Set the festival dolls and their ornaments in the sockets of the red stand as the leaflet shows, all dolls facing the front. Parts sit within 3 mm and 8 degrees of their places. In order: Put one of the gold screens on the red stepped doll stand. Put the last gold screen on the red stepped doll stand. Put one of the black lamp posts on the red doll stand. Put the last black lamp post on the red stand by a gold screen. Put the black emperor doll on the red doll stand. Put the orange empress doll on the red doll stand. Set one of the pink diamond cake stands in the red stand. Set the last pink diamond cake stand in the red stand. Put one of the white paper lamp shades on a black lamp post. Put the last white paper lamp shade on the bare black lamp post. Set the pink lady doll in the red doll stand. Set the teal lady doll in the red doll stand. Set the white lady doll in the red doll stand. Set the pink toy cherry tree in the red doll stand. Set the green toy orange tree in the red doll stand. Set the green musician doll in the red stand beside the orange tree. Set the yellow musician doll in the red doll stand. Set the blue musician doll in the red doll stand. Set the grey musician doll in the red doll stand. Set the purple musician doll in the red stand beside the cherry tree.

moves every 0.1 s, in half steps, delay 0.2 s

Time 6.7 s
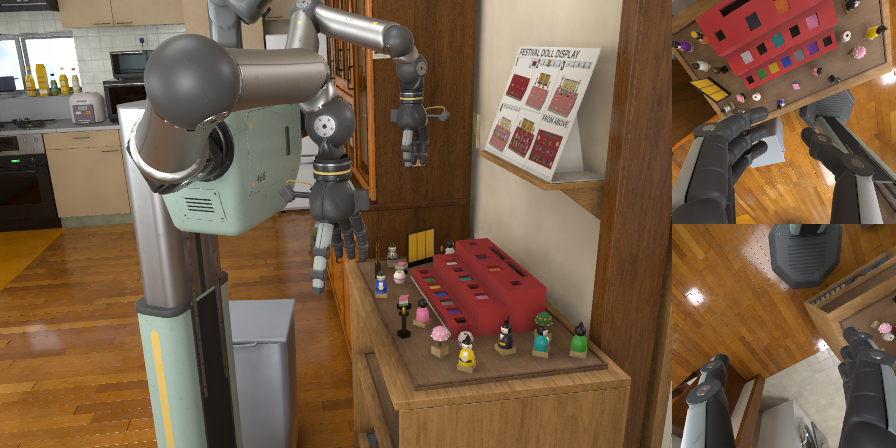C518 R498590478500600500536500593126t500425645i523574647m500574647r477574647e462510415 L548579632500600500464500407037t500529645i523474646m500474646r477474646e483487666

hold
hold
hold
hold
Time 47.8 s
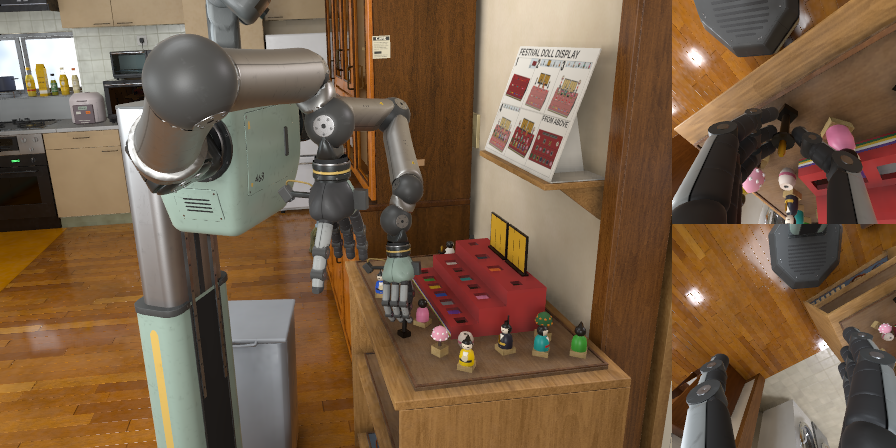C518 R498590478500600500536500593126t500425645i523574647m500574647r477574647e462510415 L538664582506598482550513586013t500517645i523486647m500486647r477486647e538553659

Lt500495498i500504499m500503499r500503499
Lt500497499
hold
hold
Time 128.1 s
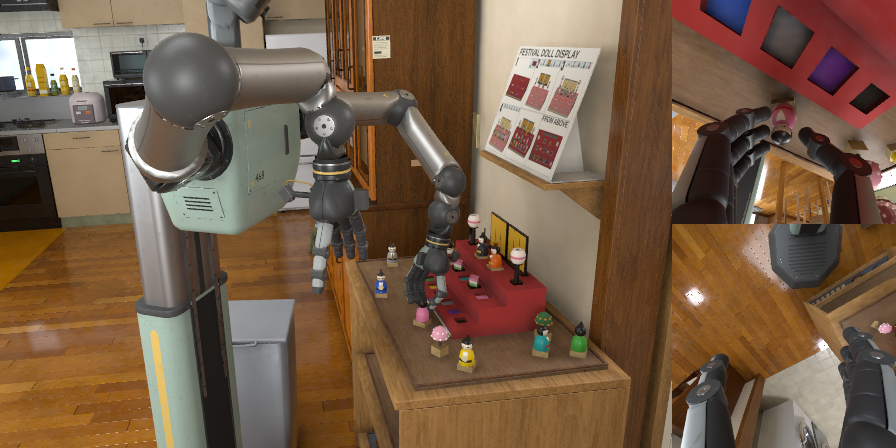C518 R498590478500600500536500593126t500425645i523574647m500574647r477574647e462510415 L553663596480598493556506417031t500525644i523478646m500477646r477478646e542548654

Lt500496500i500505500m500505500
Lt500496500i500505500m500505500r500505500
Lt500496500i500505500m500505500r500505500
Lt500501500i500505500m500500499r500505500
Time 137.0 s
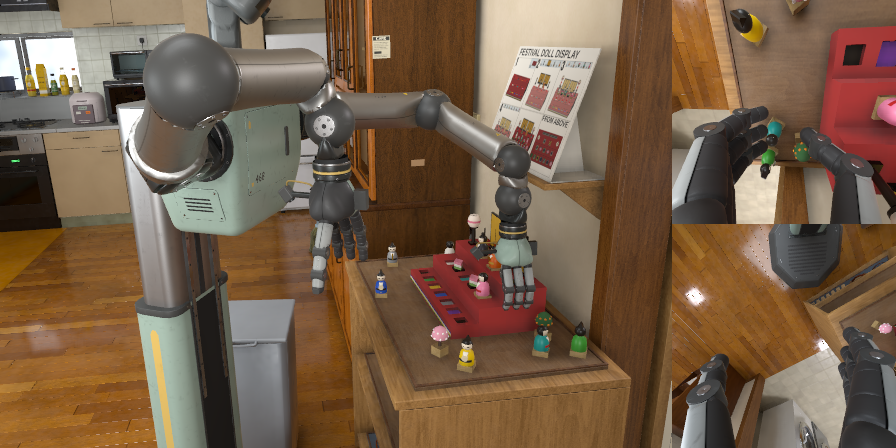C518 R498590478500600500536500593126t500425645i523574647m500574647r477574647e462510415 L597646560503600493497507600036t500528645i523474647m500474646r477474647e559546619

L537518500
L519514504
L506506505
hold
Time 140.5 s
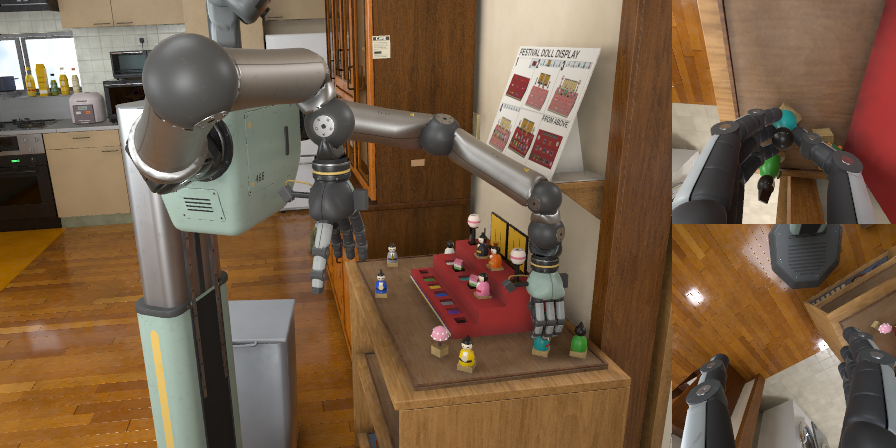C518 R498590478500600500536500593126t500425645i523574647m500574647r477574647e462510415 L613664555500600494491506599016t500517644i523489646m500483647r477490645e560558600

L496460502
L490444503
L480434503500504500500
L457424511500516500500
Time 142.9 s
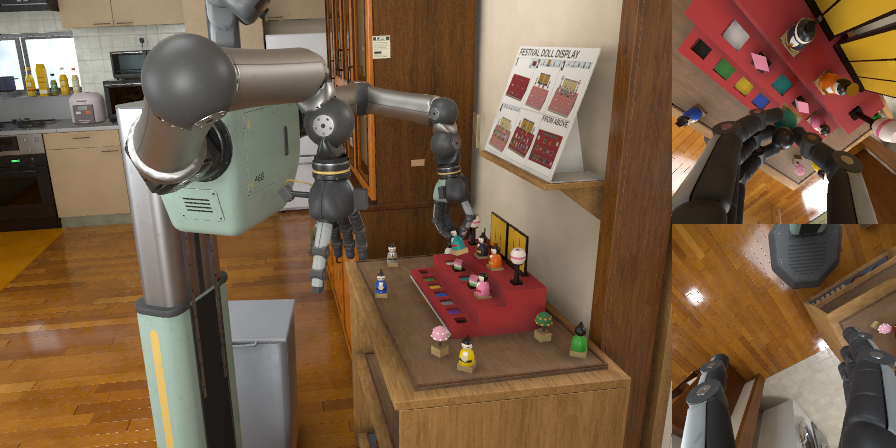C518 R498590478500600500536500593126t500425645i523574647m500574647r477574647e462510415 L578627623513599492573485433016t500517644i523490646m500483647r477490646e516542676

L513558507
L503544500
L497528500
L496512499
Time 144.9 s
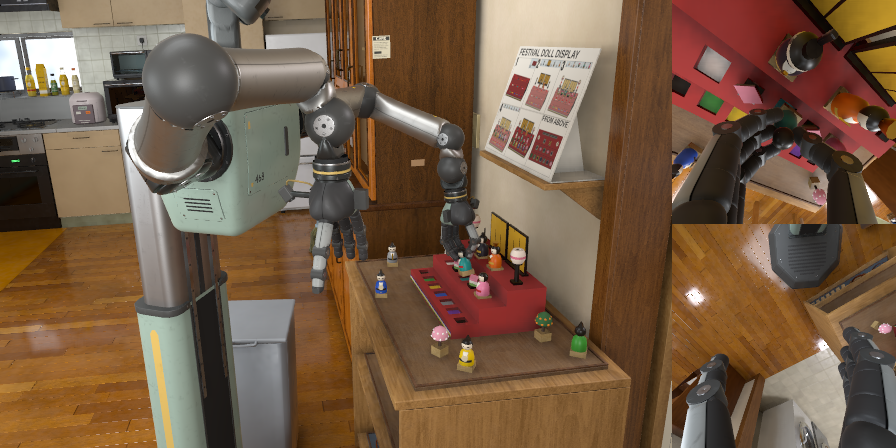C518 R498590478500600500536500593126t500425645i523574647m500574647r477574647e462510415 L583642627514599492564485425016t500518645i523490646m500484647r477491646e519544675

L500508500
L498508499500500500500
L494506501
L492502504
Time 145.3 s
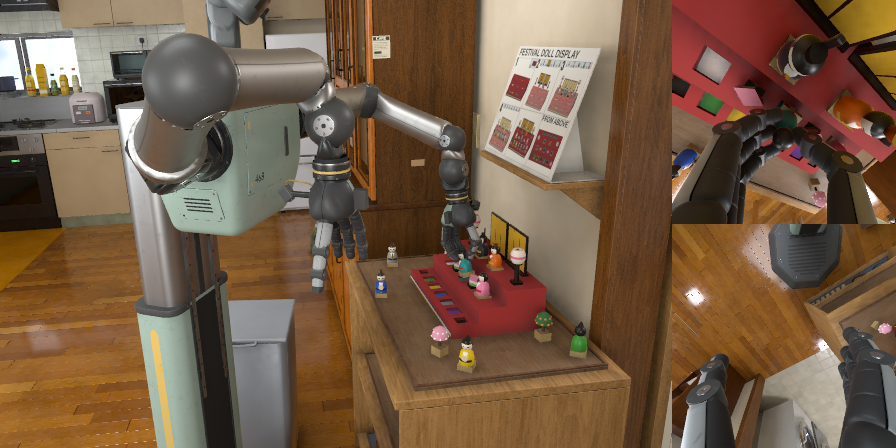C518 R498590478500600500536500593126t500425645i523574647m500574647r477574647e462510415 L584644627513599492565486425016t500518645i523490646m500484647r477491646e521544674

L492500504
L492498504
L494498501502500501500
L501500496507500507500t500495499m500508497
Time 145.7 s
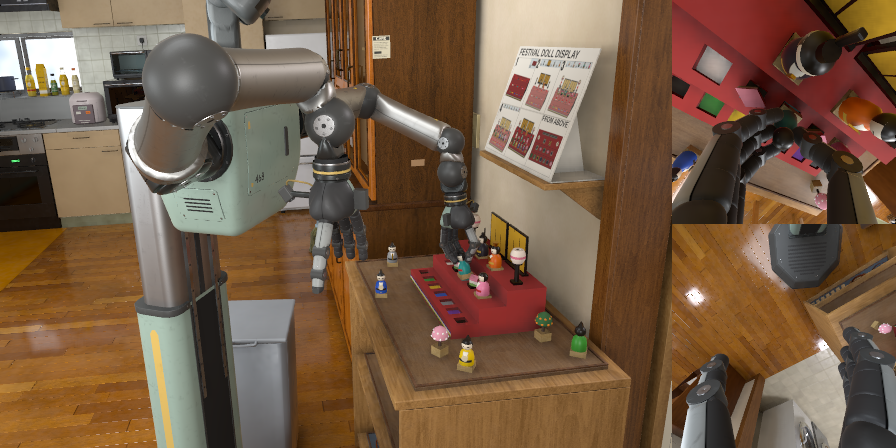C518 R498590478500600500536500593126t500425645i523574647m500574647r477574647e462510415 L583645628513599492565486425016t500518645i523490646m500484647r477491646e520544674

L506502492511500513500
L509504491511500513500
L507504493511500513500
L505502494509500514500
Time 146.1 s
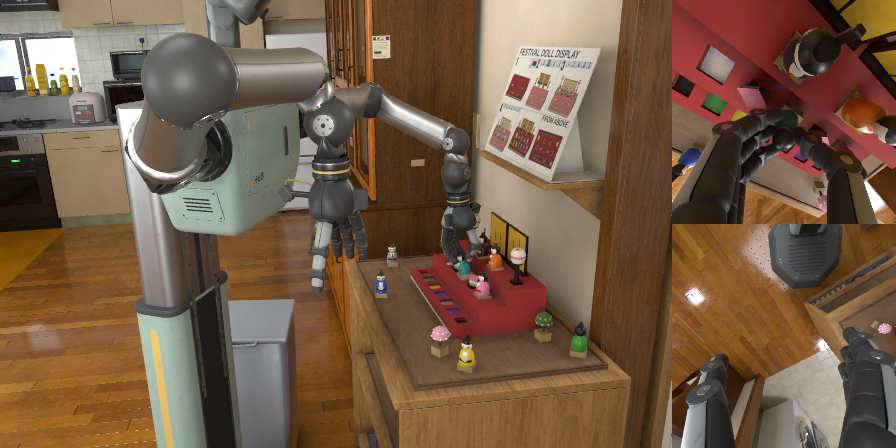C518 R498590478500600500536500593126t500425645i523574647m500574647r477574647e462510415 L583646627508600496565492425016t500518645i523490646m500484647r477491646e525543671

L506502495511500513500e549486456
L506502495509500511500
L504500495505500506500
L500500497503500502500
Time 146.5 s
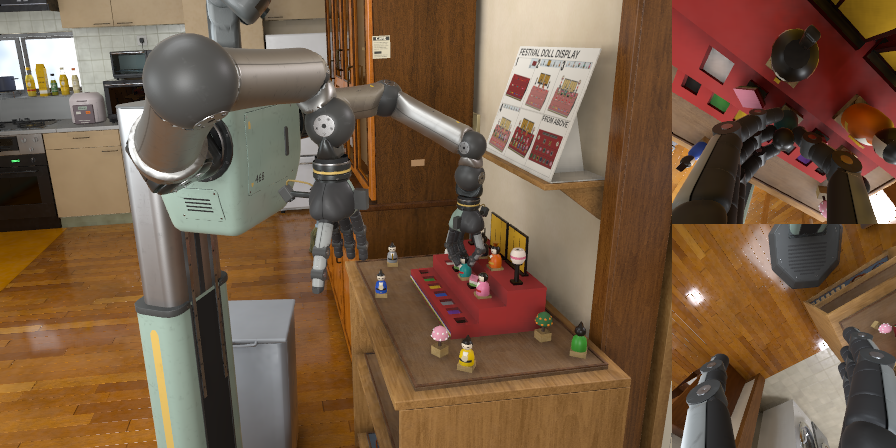C518 R498590478500600500536500593126t500425645i523574647m500574647r477574647e462510415 L585647626498600504566504425015t500518645i523490646m500485647r477491646e535541663

hold
hold
L496496499i500501500
Lt500498499m500503499
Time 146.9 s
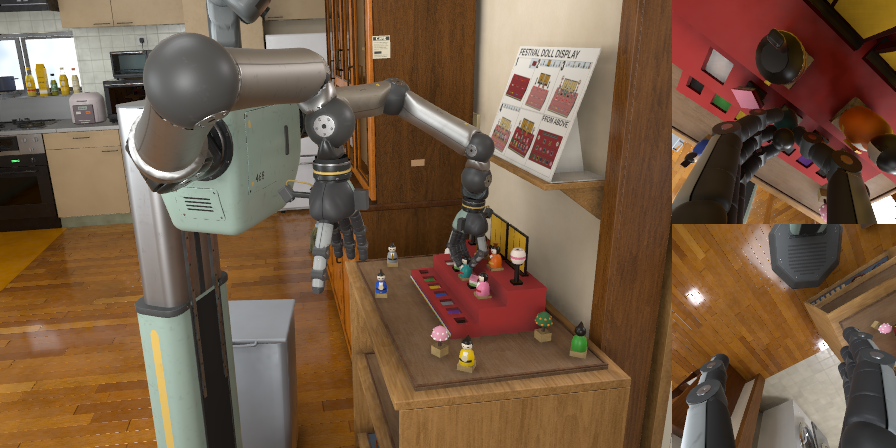C518 R498590478500600500536500593126t500425645i523574647m500574647r477574647e462510415 L586648626494600507565509425015t500518645i523490646m500485647r477491646e538540659

Lt500501500i500499500m500499500
Lr500499500
Lt500501500i500498500
L498494499t500501500i500498500m500499500r500498500
L498480499t500502500i500497500m500498500r500497500
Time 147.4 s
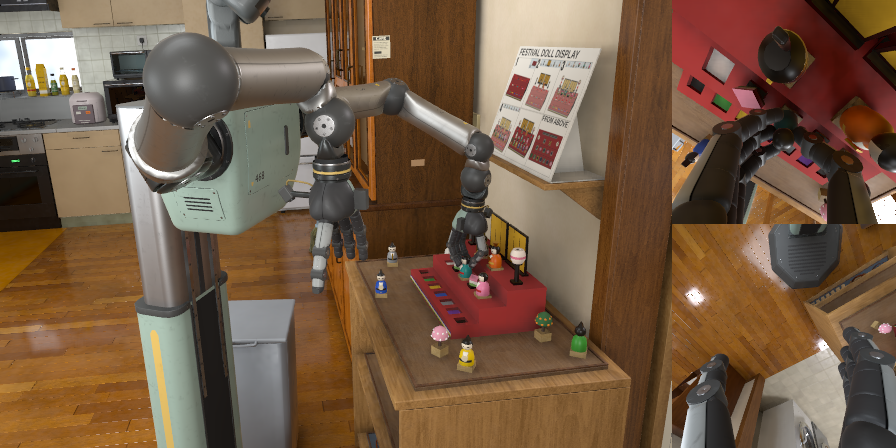C518 R498590478500600500536500593126t500425645i523574647m500574647r477574647e462510415 L585647626495600507565509425018t500519645i523490646m500483647r477491646e538540660

L496466499t500506499i500493500m500495499r500493500
L486456499500496500500t500506500i500490501m500495500r500489501
L474454501501490498500m500496500
L459460515502468497500t500501500m500498500
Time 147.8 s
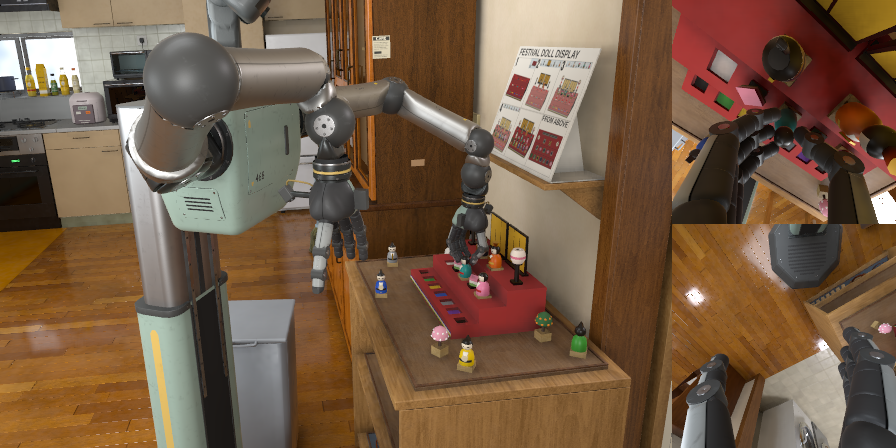C518 R498590478500600500536500593126t500425645i523574647m500574647r477574647e462510415 L585644626495600507565509425022t500521645i523486646m500481647r477487645e537539660

L448470534504444495500i500497500r500497500
L453480548503428492500t500503500i500495500m500496500r500495500
L465490556504418491500
L474496560504412491500
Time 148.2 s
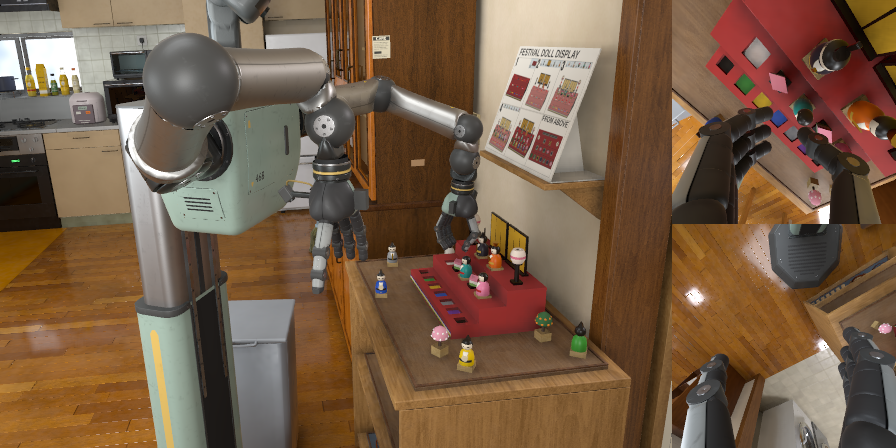C518 R498590478500600500536500593126t500425645i523574647m500574647r477574647e462510415 L578635630496600507582508443030t500525645i523478647m500477647r477478646e528539668

L481500560503412492500
L487502559501412491500i500499500
L488506561503412490500
L490508562503412490500
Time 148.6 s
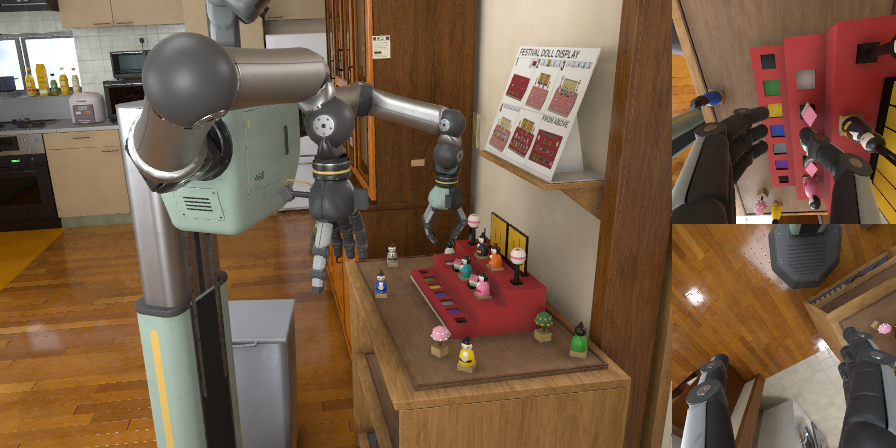C518 R498590478500600500536500593126t500425645i523574647m500574647r477574647e462510415 L572634643498600507600502504036t500528645i523474647m500474647r477474646e516543676

L491508563501412491500
L496508564501412491500
L499510563501414491500
L501512563500414490500
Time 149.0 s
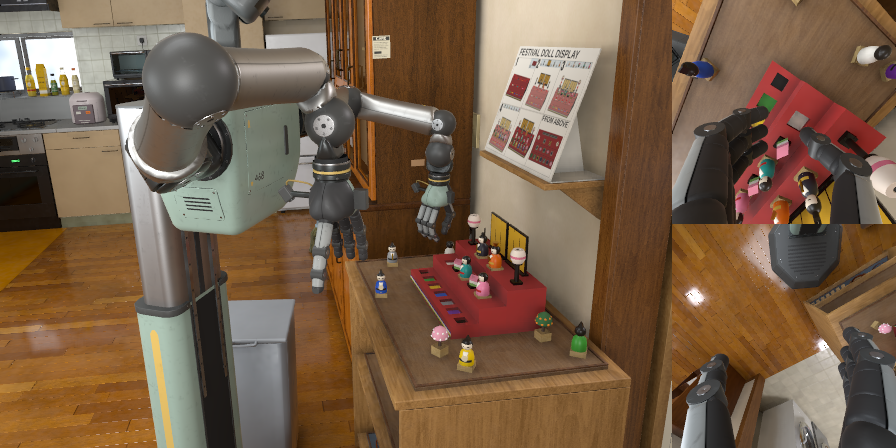C518 R498590478500600500536500593126t500425645i523574647m500574647r477574647e462510415 L570636657500600507575495566036t500528645i523474647m500474647r477474646e507546681

L504514562498414489500
L504514562498414489500
L507514562500414490500
L510516564500414490500
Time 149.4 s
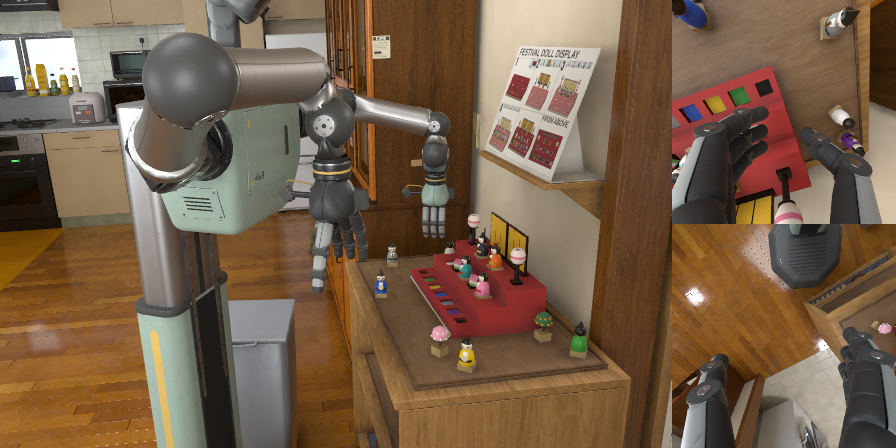C518 R498590478500600500536500593126t500425645i523574647m500574647r477574647e462510415 L571640671502600507518492598036t500528645i523474647m500474647r477474646e502546682

L515518565498414489500
L519520563495416489500
L523522564495418489500
L530524561497424490500
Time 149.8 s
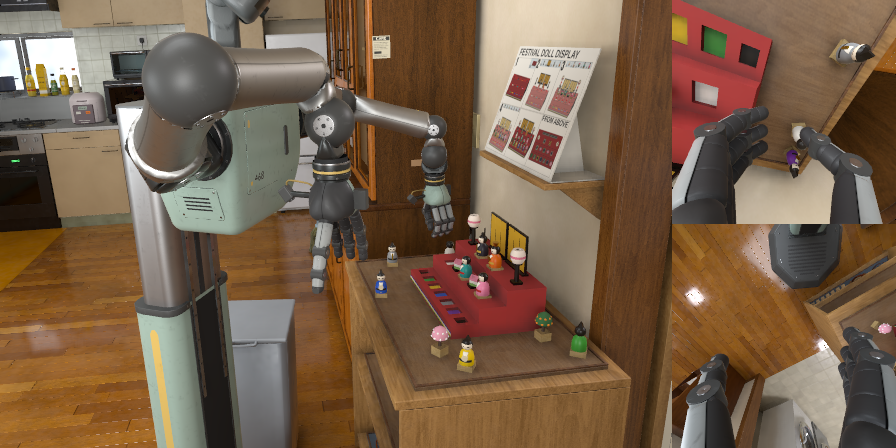C518 R498590478500600500536500593126t500425645i523574647m500574647r477574647e462510415 L574644686505600508453495588036t500528645i523474647m500474647r477474646e502546682

L533524556497430490500
L542524545499444492500
L541522532499462494500
L530518517500482497500
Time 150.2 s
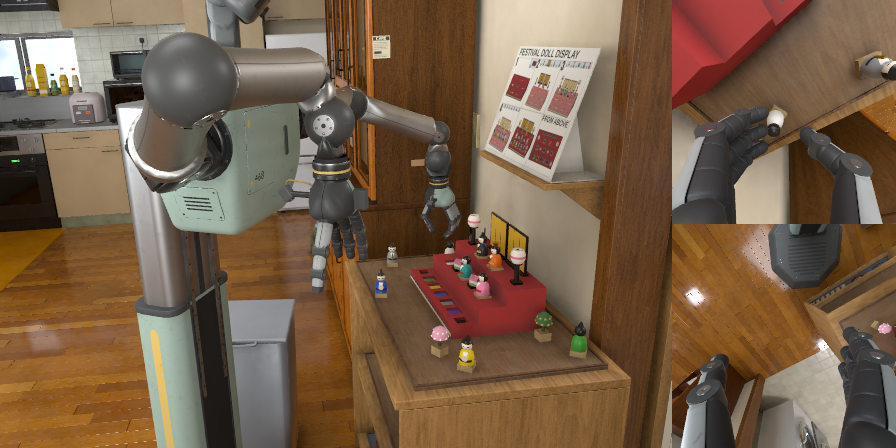C518 R498590478500600500536500593126t500425645i523574647m500574647r477574647e462510415 L581650699507599507412503547036t500528645i523474647m500474647r477474646e511546679

L517512507501494498500
L504506501
L498500499
hold
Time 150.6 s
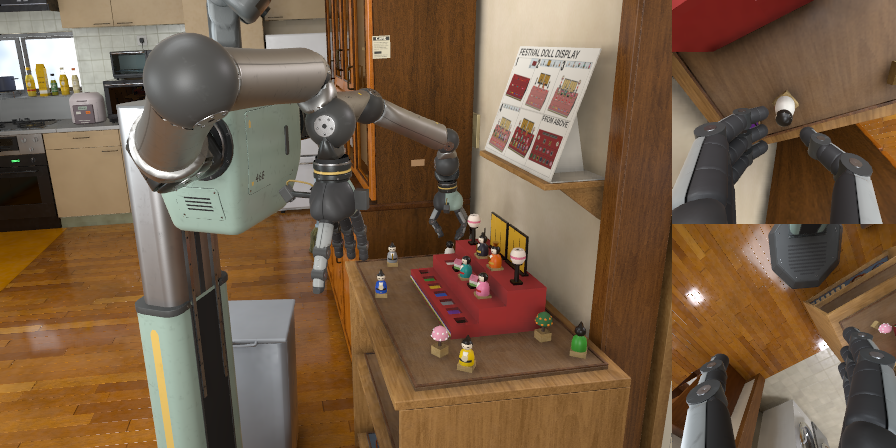C518 R499590478500600500536500593126t500425645i523574647m500574647r477574647e462510415 L589655704508599508405505530036t500528645i523474647m500474647r477474646e521548673

hold
hold
L497506498500500497500
L494516495
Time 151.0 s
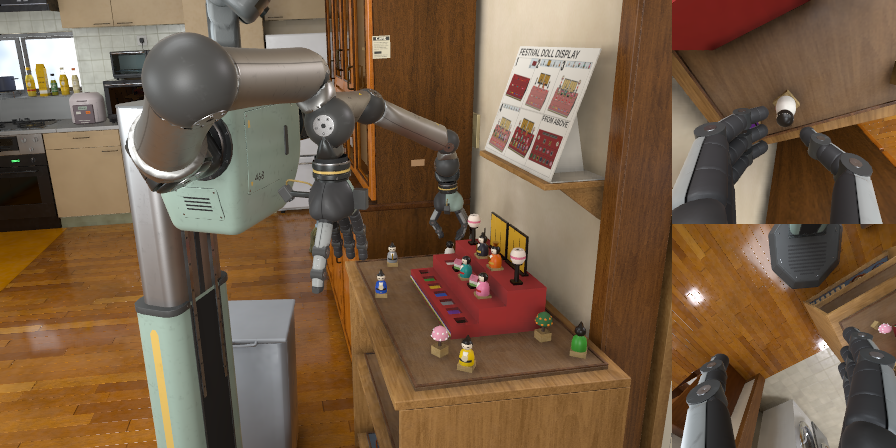C518 R498590478500600500536500593126t500425645i523574647m500574647r477574647e462510415 L589655704508599508405505530036t500528645i523474647m500474647r477474646e521548673

L492524497
L497528498t500498500i500502500m500503500r500501500
L498526499t500494500i500505500m500506500r500505500
L498520499i500505500
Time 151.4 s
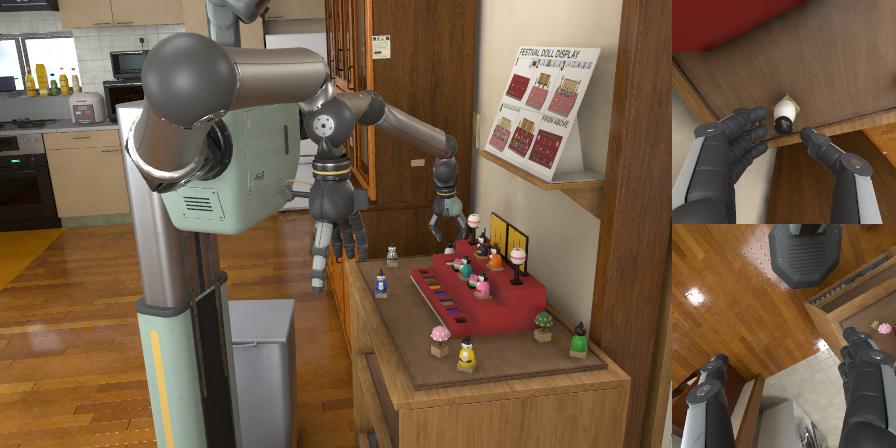C518 R498590478500600500536500593126t500425645i523574647m500574647r477574647e462510415 L588660704509599508405506530036t500528645i523474647m500474647r477474646e521549673

L497510498t500494500i500505500m500506500r500505500
L496502499t500494500i500505500m500506500r500505500
Lt500494500i500505500m500506499r500504500
Lt500494500i500505500m500506499r500505500
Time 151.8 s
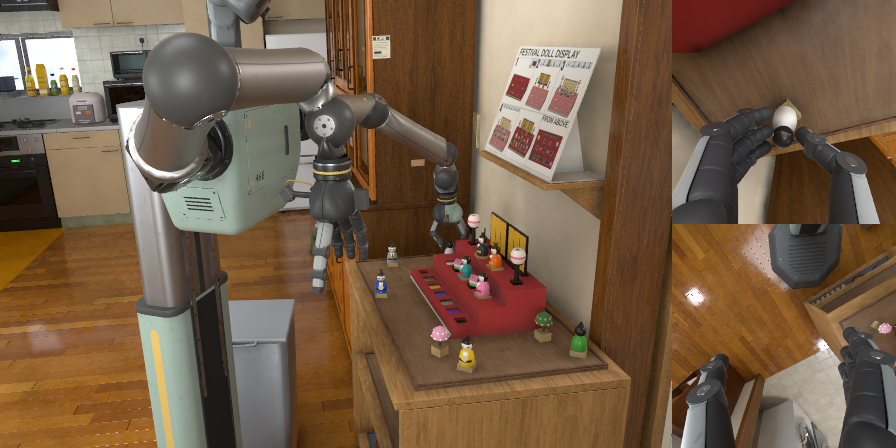C518 R499590478500600500536500593126t500425645i523574647m500574647r477574647e462510415 L588664703509599508405506530025t500522645i523479647m500479647r477479646e523551671

Lt500499500i500505500m500501500r500505500
Li500505500r500505500
Li500505500r500505500
Li500504500r500505500
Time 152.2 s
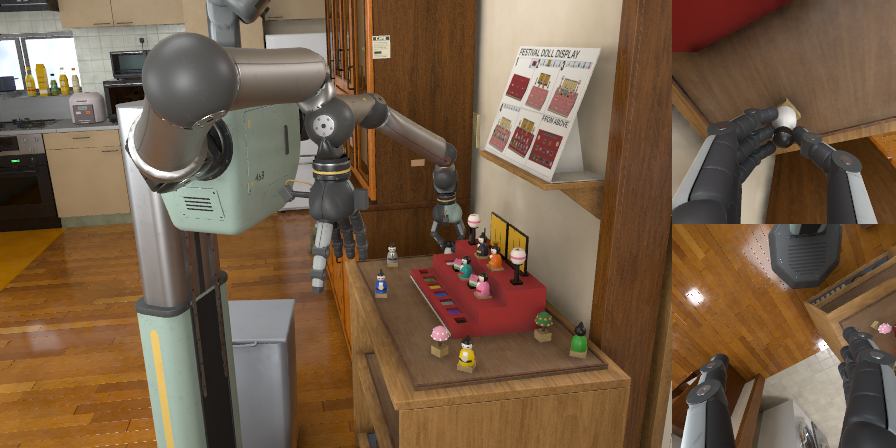C518 R498590478500600500536500593126t500425645i523574647m500574647r477574647e462510415 L588664704509599508405506530018t500518646i523485647m500483647r477484646e523551671

Lt500495498i500501499m500504498r500500499
Lt500491497i500501499m500505498r500500499
hold
Lt500493498m500506499
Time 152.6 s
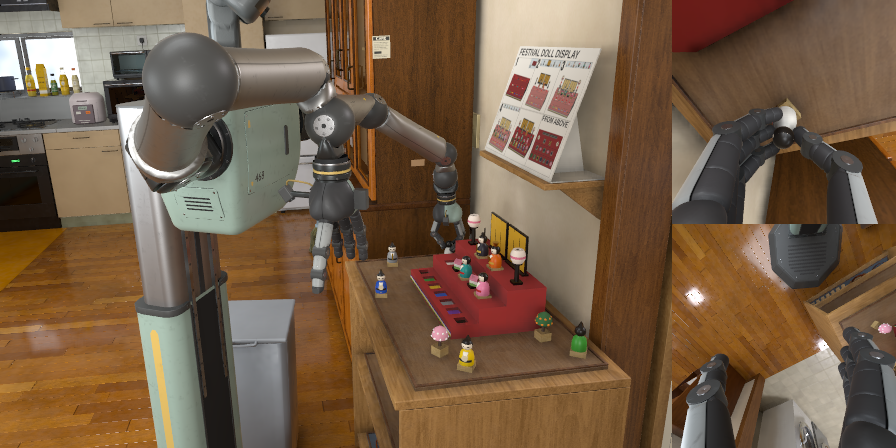C518 R498590478500600500536500593126t500425645i523574647m500574647r477574647e462510415 L588664704509599508405506530017t500518645i523489646m500483647r477489646e523551671

Lt500495498m500507498
Lm500509498r500501500
L498494499i500501500m500509497
L498480499
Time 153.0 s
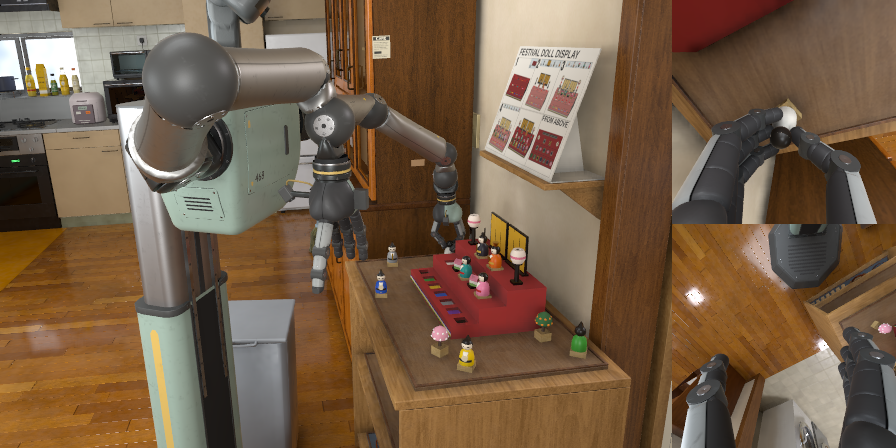C518 R498590478500600500536500593126t500425645i523574647m500574647r477574647e462510415 L588664704509599508405506530016t500515644i523489646m500481648r477489646e523551671

L497462498
L496436495500504500500
L496414492502512501500
L495412479502536504500
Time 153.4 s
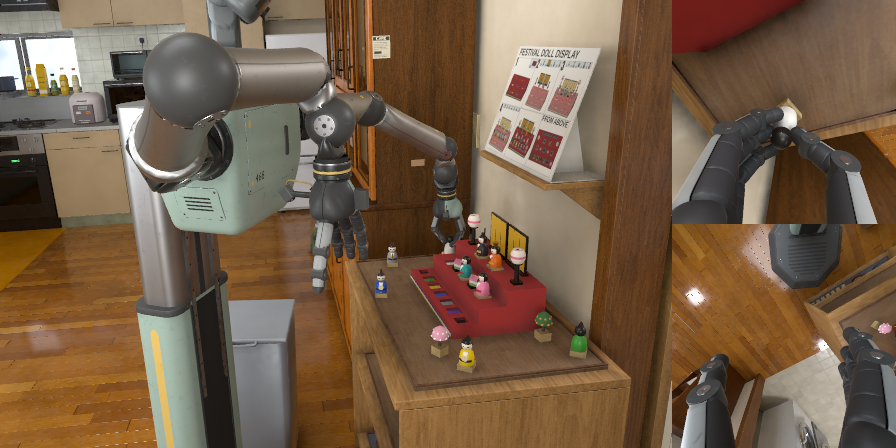C518 R499590478500600500536500593126t500425645i523574647m500574647r477574647e462510415 L588660704509599508405506530016t500515644i523490646m500482647r477490646e522549673

L493422468505560506500
L492438460509574509500
L493452455507582510500
L492462453506588512500
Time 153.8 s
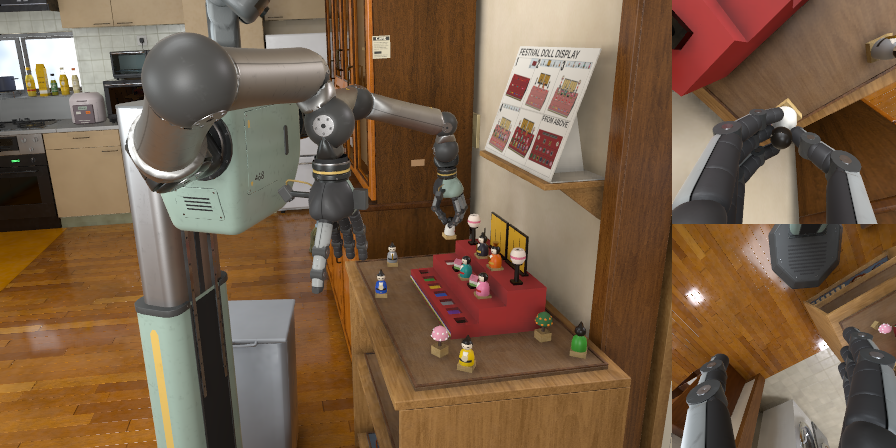C518 R498590478500600500536500593126t500425645i523574647m500574647r477574647e462510415 L587641699509599508420502560016t500516644i523490646m500482647r477490646e513545678

L492468453506590512500
L491474454507588510500
L490478453507590510500
L491480451506590512500
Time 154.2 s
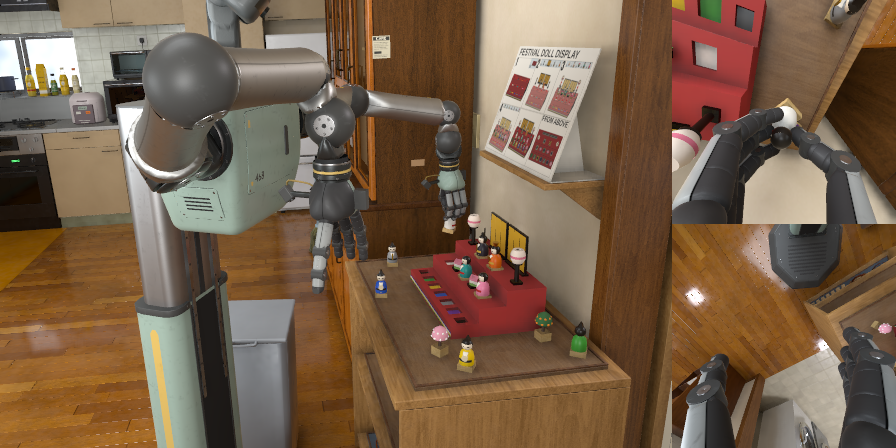C518 R498590478500600500536500593126t500425645i523574647m500574647r477574647e462510415 L586633689507599509474493596016t500516644i523490646m500482647r477490646e511544679

L492484453505590514500
L492488453503590512500
L491490454505584511500
L492492470503558507500
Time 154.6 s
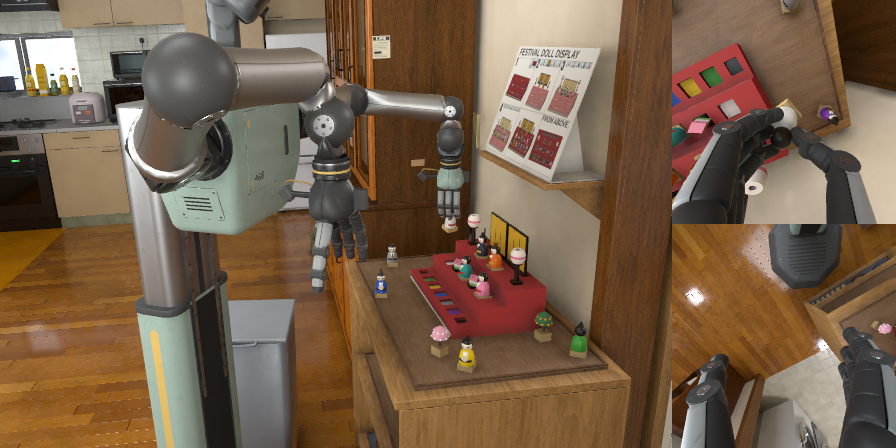C518 R498590478500600500536500593126t500425645i523574647m500574647r477574647e462510415 L584629679505599510542489590016t500516644i523490646m500482647r477490646e510544679

L496496485500528503500
L496498492500514503500
L496498492500512503500
L497498493499512502500
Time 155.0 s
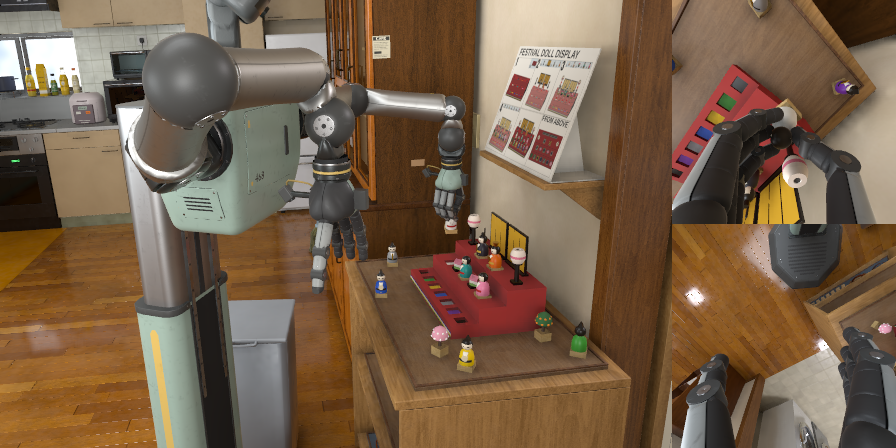C518 R498590478500600500536500593126t500425645i523574647m500574647r477574647e462510415 L583629673504599510573490568016t500516644i523490646m500482647r477490646e511544679

L497496493500512500500
L496496492502512501500
L494496491502514501500
L496498492502514501500
